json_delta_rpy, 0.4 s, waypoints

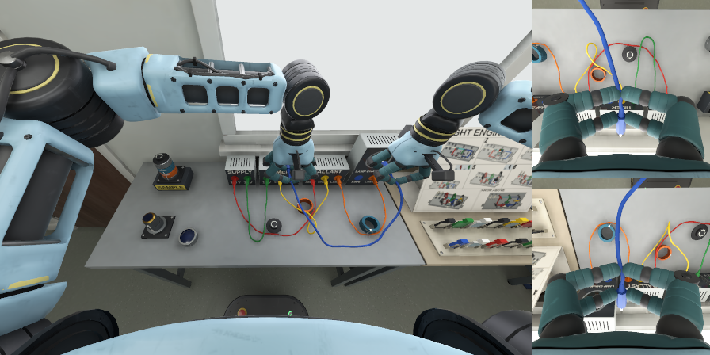R 396 -305 241, 0 0 -100, -1 100 0, 0, tips 18 -8 109, 19 9 109, -19 13 109, -19 -12 109. L 399 -56 241, 0 0 -100, 0 100 0, 0, tips 19 7 106, 19 -7 106, -19 -11 107, -19 11 106. Base. Head 0 52. Camera 128 0 593, 62 0 -79, 0 -100 0

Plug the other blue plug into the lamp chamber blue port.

{"right": {"position": {"x": 0.5, "y": -1.7, "z": -0.8}, "rotation": {"roll": 0.1, "pitch": 0.1, "yaw": 0.0}, "thumb": {"thumb_x": 0.0, "thumb_y": 2.7, "thumb_z": -1.8}, "index": {"index_x": 0.0, "index_y": -4.7, "index_z": -2.8}, "middle": {"middle_x": 0.0, "middle_y": -3.9, "middle_z": -2.1}, "ring": {"ring_x": 0.0, "ring_y": 3.9, "ring_z": -2.1}}, "left": {"position": {"x": 0.5, "y": -1.6, "z": -0.3}, "rotation": {"roll": 0.1, "pitch": 0.0, "yaw": 0.0}, "thumb": {"thumb_x": 0.1, "thumb_y": -12.0, "thumb_z": -10.1}, "index": {"index_x": 0.0, "index_y": 18.4, "index_z": -17.6}, "middle": {"middle_x": 0.0, "middle_y": 19.2, "middle_z": -17.8}, "ring": {"ring_x": 0.0, "ring_y": -19.5, "ring_z": -17.7}}, "base": {"forward": 2.3, "left": -13.9, "turn_left": 0.0}, "head": {"pan": -0.1, "tilt": 0.0}}
